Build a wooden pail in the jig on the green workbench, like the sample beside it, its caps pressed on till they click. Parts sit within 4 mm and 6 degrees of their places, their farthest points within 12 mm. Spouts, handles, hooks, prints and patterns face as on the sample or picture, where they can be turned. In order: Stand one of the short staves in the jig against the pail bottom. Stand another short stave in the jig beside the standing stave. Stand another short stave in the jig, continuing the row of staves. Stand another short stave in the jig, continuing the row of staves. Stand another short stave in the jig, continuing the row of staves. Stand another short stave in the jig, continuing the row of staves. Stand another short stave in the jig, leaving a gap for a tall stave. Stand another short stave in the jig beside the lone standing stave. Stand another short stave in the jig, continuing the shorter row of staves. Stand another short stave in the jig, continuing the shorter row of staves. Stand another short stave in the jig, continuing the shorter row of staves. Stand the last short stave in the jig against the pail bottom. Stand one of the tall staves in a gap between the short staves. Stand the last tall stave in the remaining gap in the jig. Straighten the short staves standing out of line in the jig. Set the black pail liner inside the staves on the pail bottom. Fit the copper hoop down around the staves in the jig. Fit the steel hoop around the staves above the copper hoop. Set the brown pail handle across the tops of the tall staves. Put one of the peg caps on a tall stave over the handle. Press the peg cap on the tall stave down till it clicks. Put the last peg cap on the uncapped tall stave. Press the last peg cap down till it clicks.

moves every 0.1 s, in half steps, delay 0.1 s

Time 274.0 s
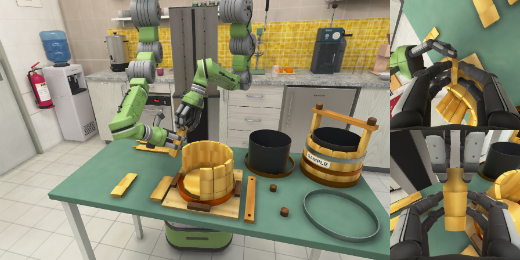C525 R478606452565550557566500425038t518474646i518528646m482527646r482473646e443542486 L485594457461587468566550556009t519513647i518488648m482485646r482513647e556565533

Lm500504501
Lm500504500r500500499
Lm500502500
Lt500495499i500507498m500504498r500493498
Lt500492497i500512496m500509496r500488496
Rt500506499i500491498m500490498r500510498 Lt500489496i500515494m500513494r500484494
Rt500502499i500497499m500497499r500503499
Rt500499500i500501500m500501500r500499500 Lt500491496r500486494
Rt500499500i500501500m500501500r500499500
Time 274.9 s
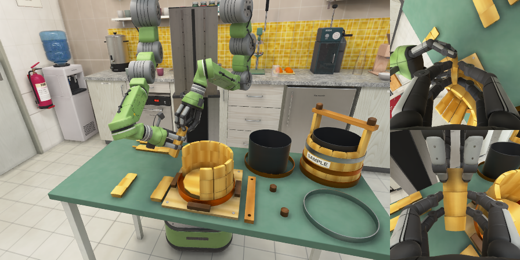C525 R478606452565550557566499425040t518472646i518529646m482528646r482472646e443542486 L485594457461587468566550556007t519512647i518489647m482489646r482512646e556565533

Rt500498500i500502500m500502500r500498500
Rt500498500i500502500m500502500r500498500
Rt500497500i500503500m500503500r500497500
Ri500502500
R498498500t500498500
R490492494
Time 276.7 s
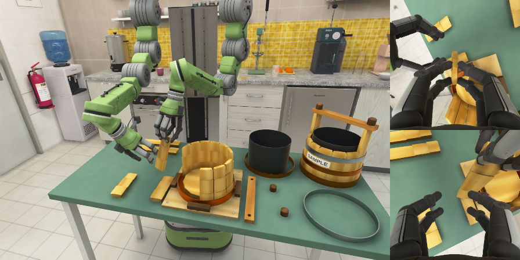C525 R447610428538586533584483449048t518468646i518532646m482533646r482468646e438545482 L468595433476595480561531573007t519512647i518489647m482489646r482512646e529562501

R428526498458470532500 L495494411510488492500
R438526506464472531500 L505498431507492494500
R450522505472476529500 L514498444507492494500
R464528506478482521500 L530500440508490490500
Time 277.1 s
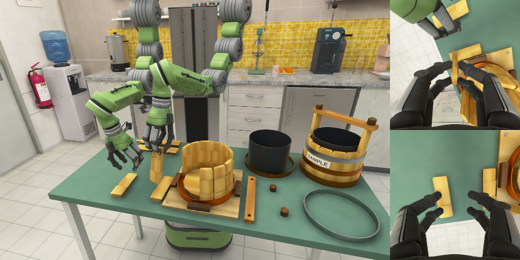C525 R431617425513599511596491472049t518468646i518532646m482533646r482467646e439553494 L465594413485598488557518580007t519512647i518489647m482489646r482512646e517552482

R477538505485488516500 L550502430510488488500
R489548505 L575504432512486487500
R498548500497496503500 L593506447512486487500
R502532502e500522500 L592508470508488490500e513484477
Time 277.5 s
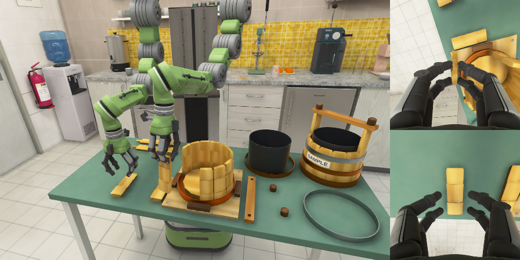C525 R425625425501600501598500482049t518468646i518532646m482533646r482467646e441558501 L475595399494600495551507586007t519512647i518489647m482489646r482512646e516544469

R503516503e500516502 L578512493505492493500e527504492
Re500508498 L560512511e515506501
Re499498496 L543510517500500498500e519520512
L523506513
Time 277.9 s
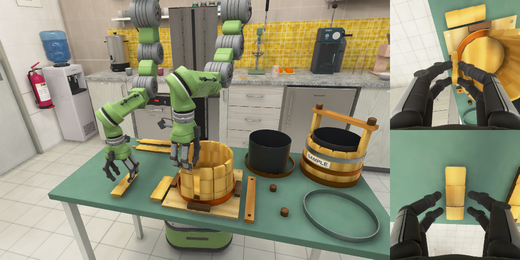C525 R425630425500600500599500483049t518468646i518532646m482533646r482467646e441561501 L491598396500600500546500589007t519512647i518489647m482489646r482512646e522543467

hold
hold
L500500502
hold
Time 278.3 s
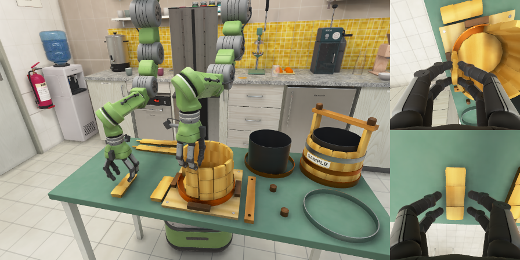C525 R425629425501600500599500483049t518468646i518532646m482533646r482467646e441561501 L494599397500600500546500589007t519512647i518489647m482489646r482512646e523546468

R503498503
hold
R503496503 L503496503
hold
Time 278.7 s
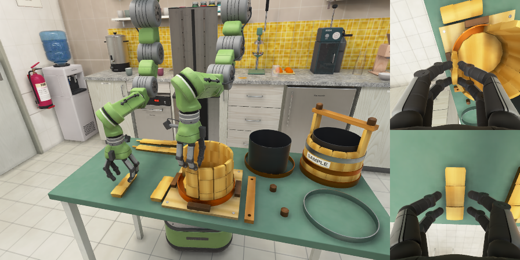C525 R425630425500600500599500483049t518468646i518532646m482533646r482467646e441561501 L494599397500600500546500589007t519512647i518489647m482489646r482512646e523546469

R502498502
hold
hold
R502512502500504502500 L506504507498498500500
R500524502500508502500 L511510512496498501500
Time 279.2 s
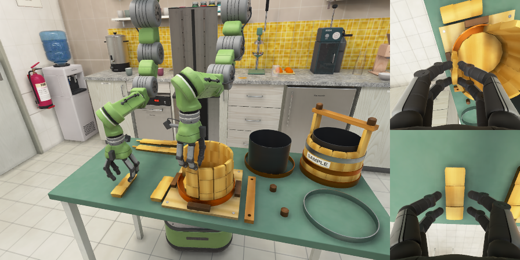C525 R425629425500600500599500483049t518468646i518532646m482533646r482467646e441561501 L494598397500600500546500589007t519512647i518489647m482489646r482512646e523546469

R500530502 L508518510
R500530502 L503520503
R501526504500502500500 L502520502
R502518502 L503526503r500488496
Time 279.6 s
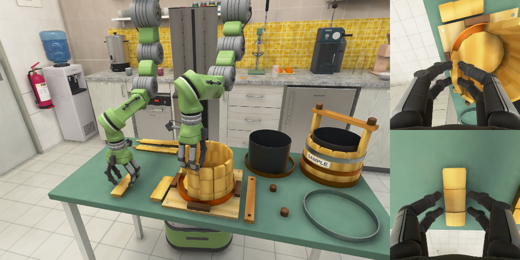C525 R425635426500600501598500479049t518468646i518532646m482533646r482467646e441561500 L495601398500600498545502589007t519511646i518489647m482489646r482512646e524548471

R502508500 L502518502
hold
hold
R501498504
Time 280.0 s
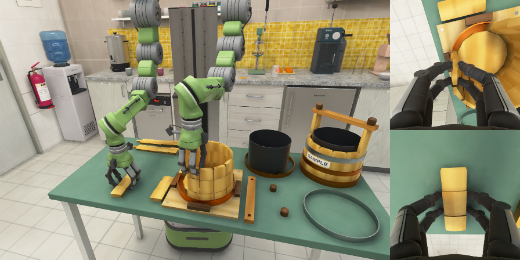C525 R425638425500600501598500478049t518468646i518532646m482533646r482467646e441561500 L495604398500600498545502589007t519512646i518489647m482489646r482512647e524549471

hold
hold
R500500500
R500500498 L500502500
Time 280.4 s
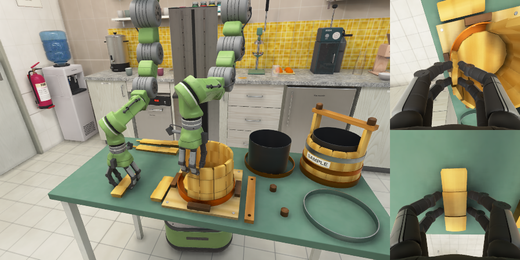C525 R425638426500600500598500478049t518468646i518532646m482533646r482467646e441561500 L495604398500600498545502589007t519512646i518489647m482489646r482512647e524549471

hold
hold
hold
Rt500504500i500496500m500495500r500505500 Lt500496498i500507497m500507497r500494498
Lt500499500i500501500m500501500r500499500
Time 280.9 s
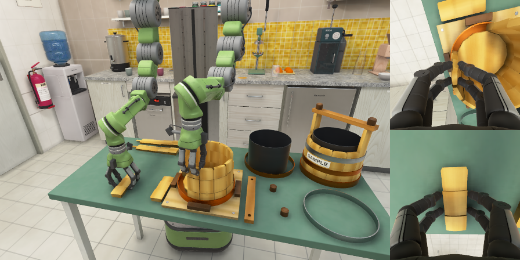C525 R425638425500600501598500478049t518468646i518532646m482533646r482467646e440561499 L495605398500600498545502589007t519512646i518489647m482489646r482512647e524548471

Rt500504500 Lt500501500i500499500m500499500r500501500
Rt500504500i500496500m500495500r500505500 Lt500502500i500498500m500498500r500502500
Rt500504500i500496500m500500501r500500501 Lt500502500i500498500m500498500r500502500
Rt500501500i500498500m500497499r500502499 Lt500503500i500497500m500497500r500503500
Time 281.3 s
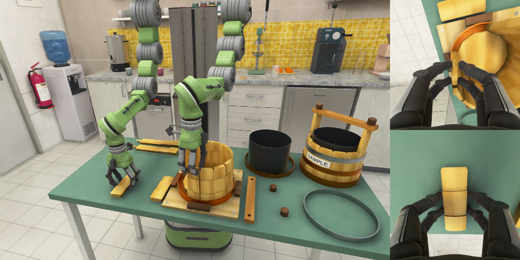C525 R425638425500600501598500478041t518471646i518529646m482529647r482471647e440561499 L495605398500600498545502589010t519513647i518487647m482487646r482513647e524549471

Rt500504499i500493499m500492498r500508498 Lt500508500i500491500m500492500r500508500
Rt500507498i500488497m500487496r500514496 Lt500510500i500489500m500490500r500511500
Rt500509497i500487496m500486496r500514496 Lm500491500
Rt500508498i500488497
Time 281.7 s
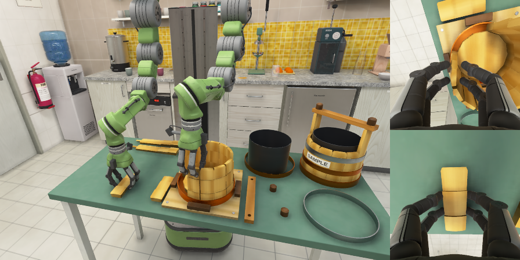C525 R425638425500600501598500478039t518472646i518528646m482527646r482473646e440561500 L495605398500600498545502589024t519521647i518480647m482481646r482520647e524549471

hold
Rr500513497
R500486502 L502488502
R500466502 L502468502
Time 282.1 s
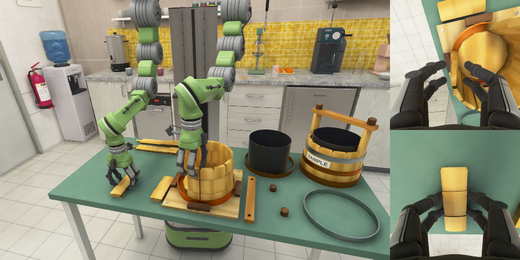C525 R425638425500600501598500478038t518473646i518527646m482527646r482473646e440561500 L495605398500600498545502589033t519525647i518475647m482475646r482525647e524549471

R505444505502500500500 L502452508498500502500
R512426508503502497500 L501446516498502502500
R525428513510508490500 L499454533495506505500
R544446521518516482500 L496470556492510508500
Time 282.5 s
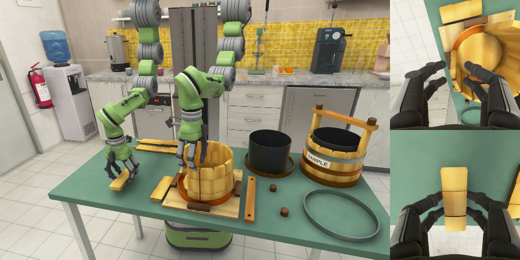C525 R426628426501600501598500478038t518473646i518527646m482527646r482473646e441560501 L495597399499600497546503589034t519525647i518475647m482475647r482525647e525548472

R565462533529522473500 L494486583488514513500
R585468543538530467500e497472470 L490492605485518516500
R597468548545534463500e499470466 L491492619482520518500
R603466551551534462500e498460464 L491490625480522519500e550550622
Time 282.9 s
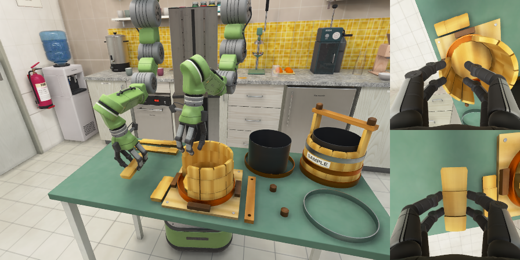C525 R439619432519597518592489462038t518473646i518527646m482527646r482473646e441555497 L493592415490599489553515583034t519525647i518475647m482475647r482525647e530556488

R605466550556532465500e500452461 L491492625480522519500e553546621
R606470552558530467500e503442458 L488494623479520517500e563530625
R599470548557528469500e503442458 L489492617479518517500e570514622
R588472544552522474500e506460464 L490494611479518515500
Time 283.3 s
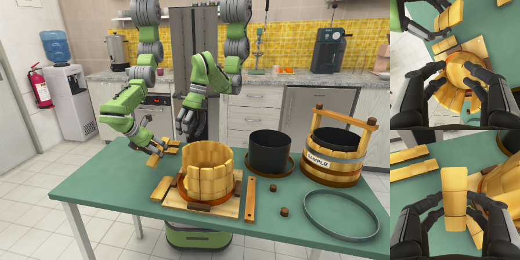C525 R461612443548577543577487437038t518473646i518527646m482527646r482473646e441546491 L490590440474594476561535571034t519525647i518475647m482475647r482525647e542565515

R569478536543516480500e506478472 L492494592482516512500
R551484526530512487500e506492480 L494494565488512509500e556490559
R530490516519508492500e504498489 L496496538493506506500
Re501500494 L498500517
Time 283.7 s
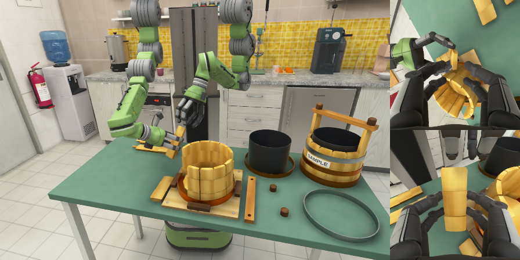C525 R476607451563553556567499426038t518473646i518527646m482527646r482473646e443541485 L488588458464587467565549558034t519525647i518475647m482475647r482525647e556565533

hold
hold
hold
hold
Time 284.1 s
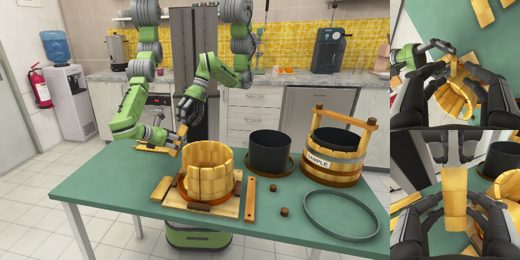C525 R478606451565550557566500425038t518473646i518527646m482527646r482473646e443540485 L488588460463586467565550557034t519525647i518475647m482475647r482525647e558564535

hold
R503498503
R501500504
R501500504
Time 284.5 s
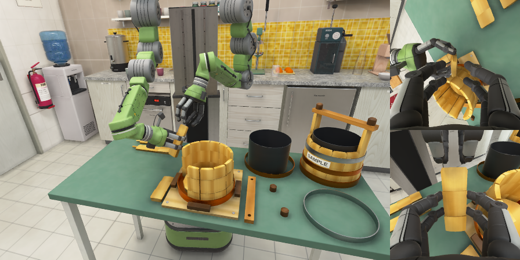C525 R478606452565550557566500425038t518473646i518527646m482527646r482473646e443540485 L488588460462586467565550557034t519525647i518475647m482475647r482525647e558564535

hold
hold
L493518497498502502500t500497500i500504500m500503500r500496500
L488532490497504503500t500495500i500506500m500505500r500494500
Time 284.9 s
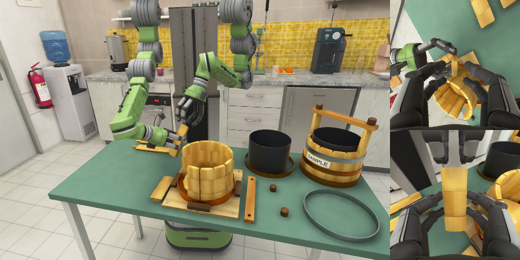C525 R478606452565550557566500425038t518473646i518527646m482527646r482473646e443541485 L488588460462586467565550557034t519525647i518475647m482475647r482525647e558564535

L488530490t500495500
L491518496t500495500i500506500m500505500r500494500
L496508499t500495500i500506500m500505500r500494500
Lt500495500i500506500m500505500r500494500
